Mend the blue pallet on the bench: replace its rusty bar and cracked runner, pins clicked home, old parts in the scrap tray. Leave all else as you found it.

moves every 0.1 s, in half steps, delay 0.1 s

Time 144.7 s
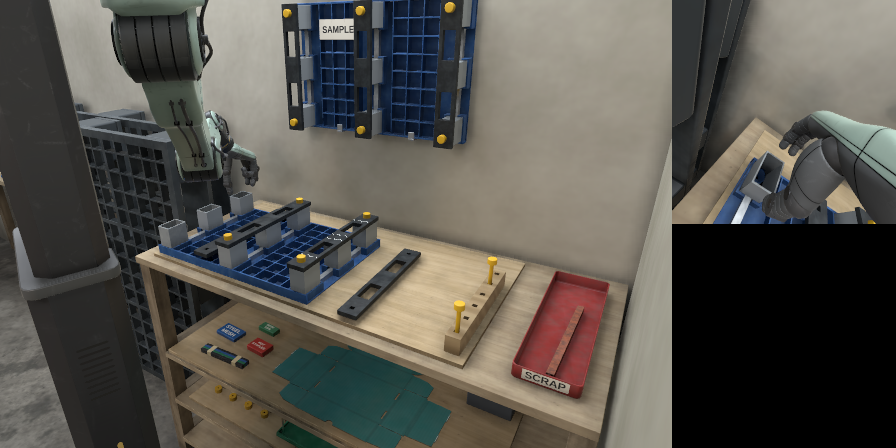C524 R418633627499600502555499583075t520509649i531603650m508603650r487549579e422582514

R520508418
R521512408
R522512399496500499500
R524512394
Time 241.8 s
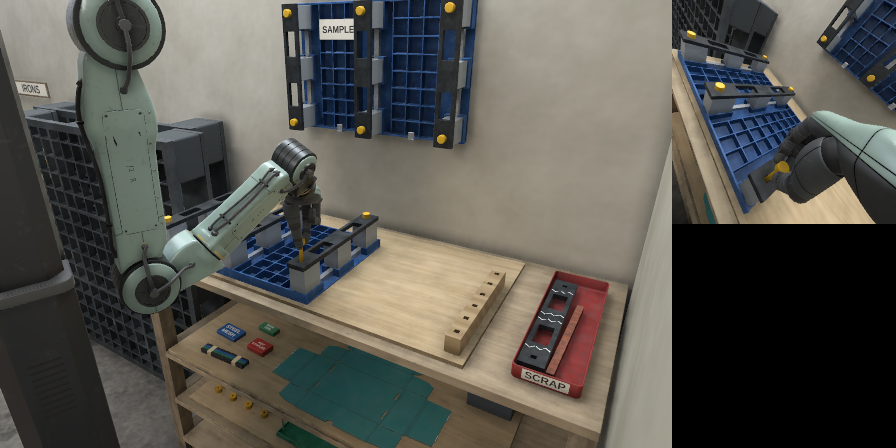C524 R478628500500600502507498600011t519541648i531571649m507571649r487552567e417609426

R500530500t502529489i497486495
R500524500t501526490i497487495m499486493
R502520501t501520493i498490496m499489495
R502514501t501522492i498489496m500488495
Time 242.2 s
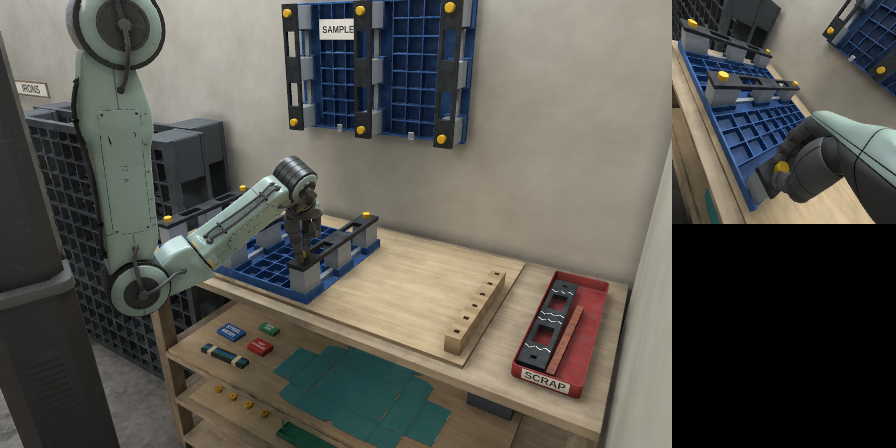C524 R478635500500600502507498600011t519541648i531570649m508571649r487552567e414609424

Rt501525490i498488495m500488494
R502510501499500502500t502528488i497486494m500486493
Ri497486495
Rt501522492i498490496m500489495
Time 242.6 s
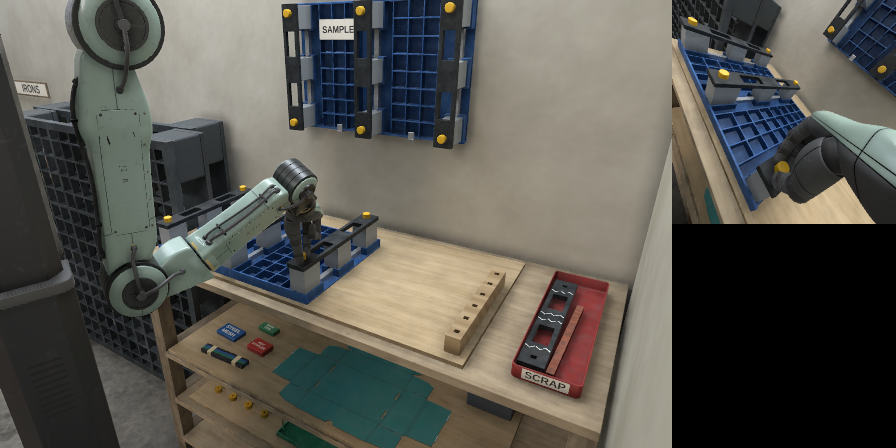C524 R478636500500600502507498600011t520541647i531570649m508571649r487552567e414609424

Rt500508498i500496499m500496499
R499510502t500499500i501500500m499500500
Ri500501500m500501500
Rt500499500m500501500
R500510500t500499500i499501500m500501500
Rt500497501i500503500m500503500
Rt500492501i500509500m500508500r500498503
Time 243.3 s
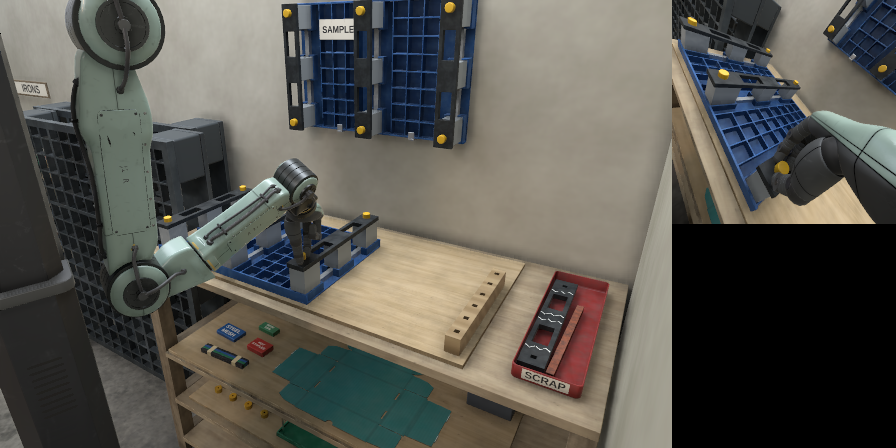C524 R478636500500600502507498600015t520539647i531573649m507574649r487552567e414609424

R500502500t500486501i500514500m500513500r500499506
R500478500t499479502i499514501m500513501r500499506
R500454506t499476501i499512501m501511501r500499507
R504460536498500499500t500491500i500506500r500499506
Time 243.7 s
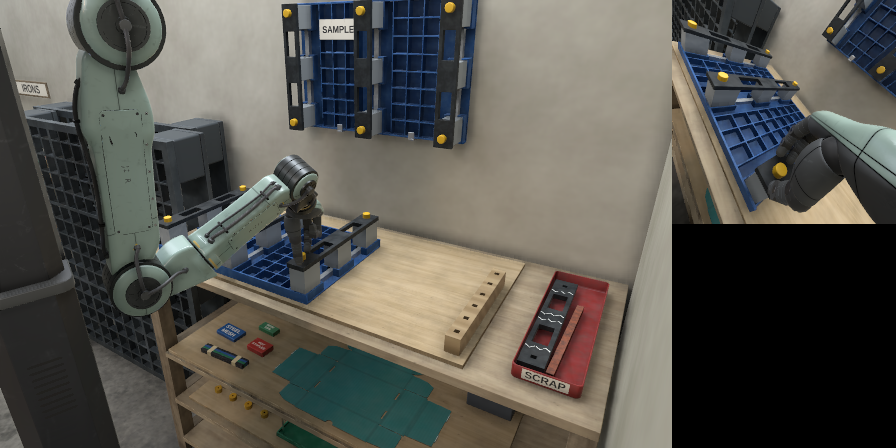C524 R478631501499600502507498600050t519520649i531589650m508588650r487550574e416609425

R504484563496500499500t501500500i500503500r500498505
R504502548t500505500r500499503
R502514518
R500524500500500500500
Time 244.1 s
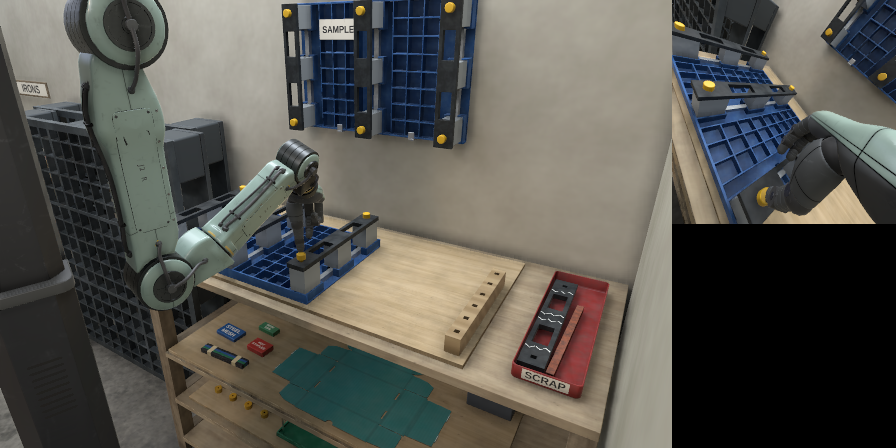C524 R479630510500600500507500600053t520520648i531592650m509591650r487548579e422609429

R499526497
R499532497
R500536500
R500510500t500501501
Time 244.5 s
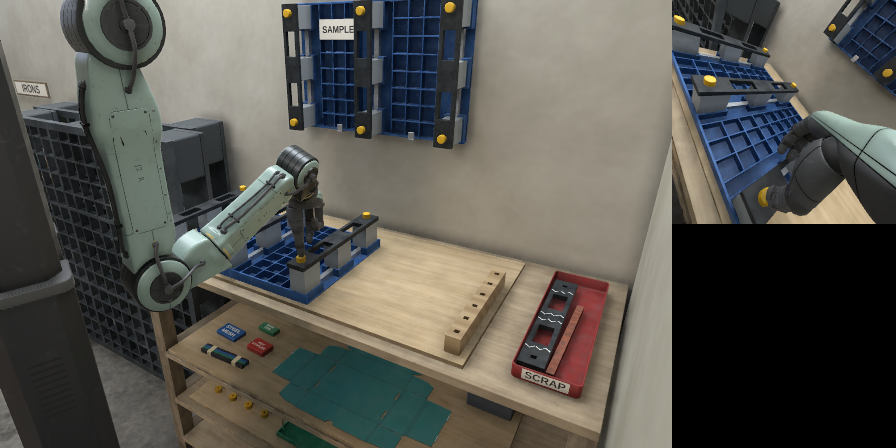C524 R479633509500600499507501600053t519520648i531592650m509591650r487548580e422609429

R500488500
R500472500
R499466497
R499476497
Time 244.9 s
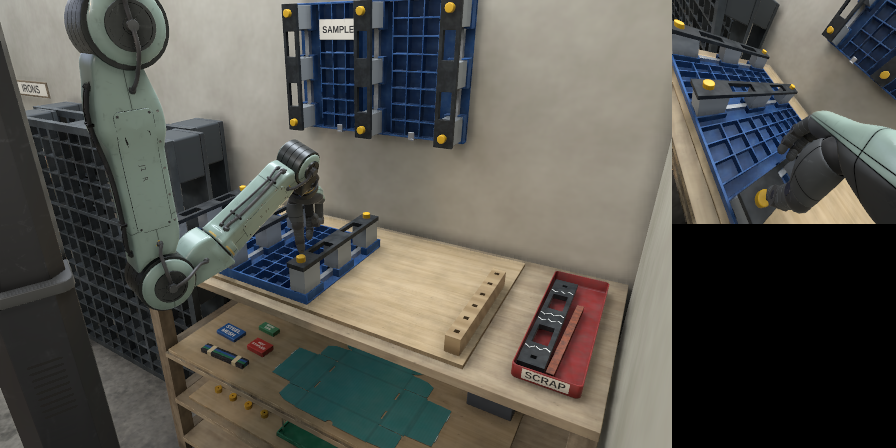C524 R479629509500600499507501600052t519521649i531592650m509591650r487548580e423610429

R500490500
hold
hold
hold
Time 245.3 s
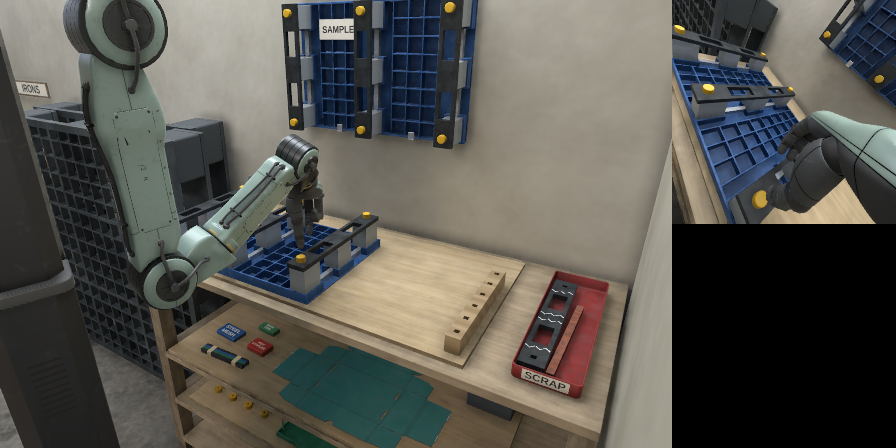C524 R479627509500600500507500600052t519521649i531592650m509591650r487548580e423609430

hold
R498490499
R499480497
R495464492
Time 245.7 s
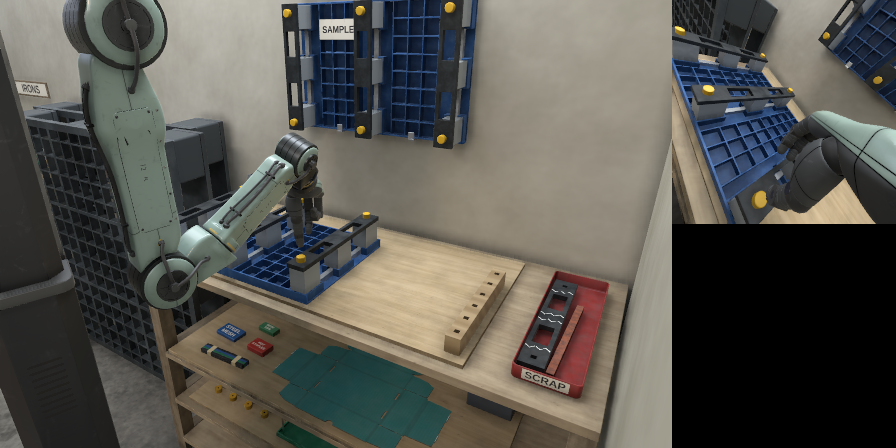C524 R479626509500600500507500600052t519521649i531592650m509591650r487548580e424609430

R487450483
R478446468
R470450459
R475460463
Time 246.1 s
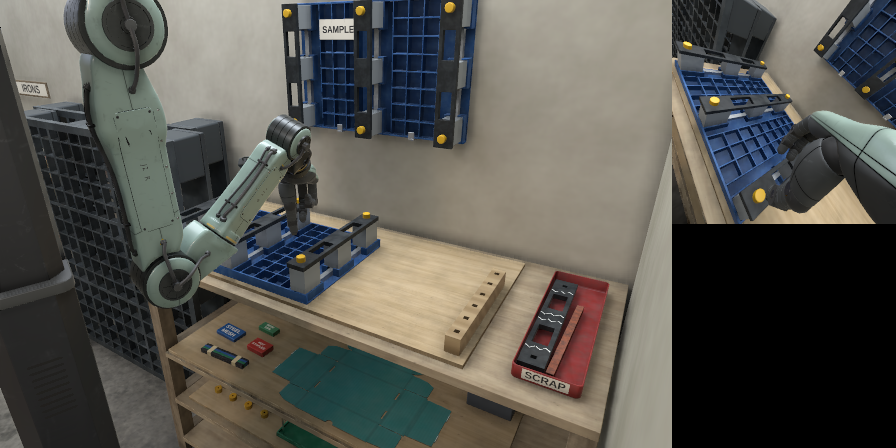C524 R474614503501600500507500600052t519521649i531592650m509591650r487548580e424609430

R482472474
R490486488
R497496497
hold
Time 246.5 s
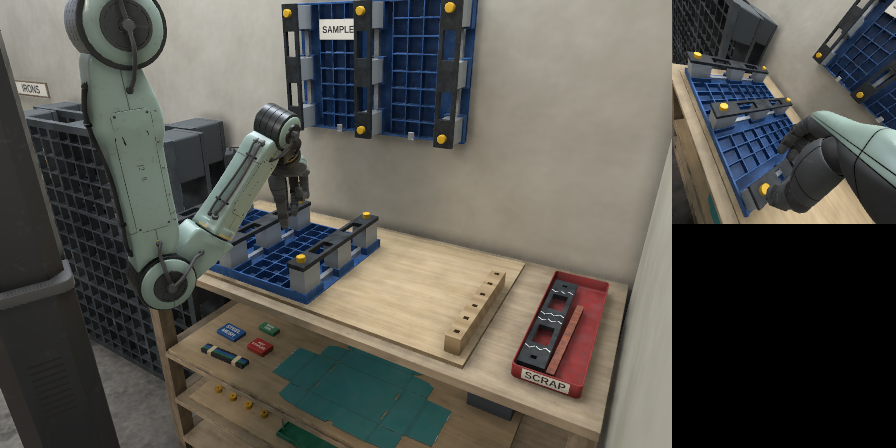C524 R472610499500600500507500600052t519521649i531592650m509591650r487548580e423609430

hold
hold
hold
hold
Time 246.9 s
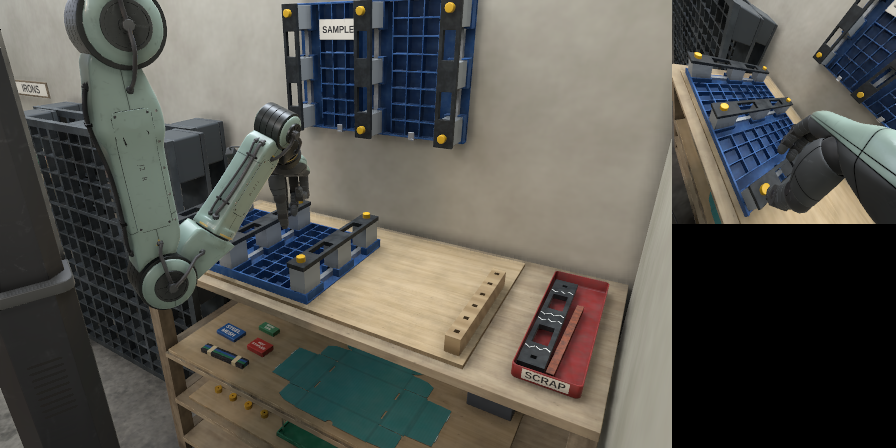C524 R472610499500600500507500600052t519521649i531592650m509591650r487548580e423609430

hold
hold
hold
hold
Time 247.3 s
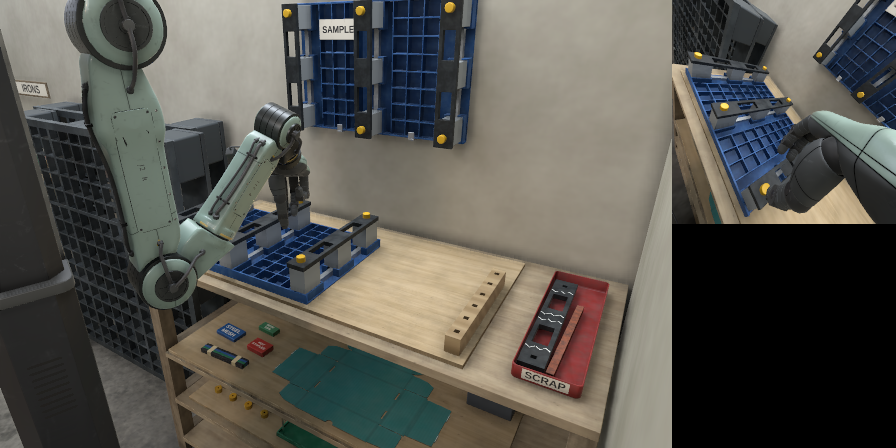C524 R472610499500600500507500600052t519521649i531592650m509591650r487548580e423609430

done
